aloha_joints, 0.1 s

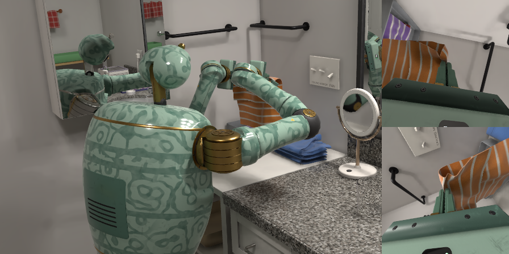R joints 103 19 -64 102 52 -95 5, 669 -18 1165, 95 21 -22, -23 5 -97, 2. L joints 75 -6 -21 101 17 -110 -37, 696 129 1157, 96 14 -23, 24 -3 97, 2. Torso joints 207. Base. Camera -835 -996 1508, 71 65 -28, 66 -75 -7
[1.307, -0.104, -0.363, 1.756, 0.294, -1.919, -0.642, 0.02, 1.798, 0.328, -1.124, 1.783, 0.913, -1.655, 0.092, 0.02, 0.207, 0.000, 0.000, 0.000]

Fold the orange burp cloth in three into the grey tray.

[1.306, -0.104, -0.364, 1.757, 0.293, -1.919, -0.641, 0.00, 1.798, 0.329, -1.124, 1.785, 0.912, -1.656, 0.093, 0.00, 0.207, 0.013, 0.000, 0.012]
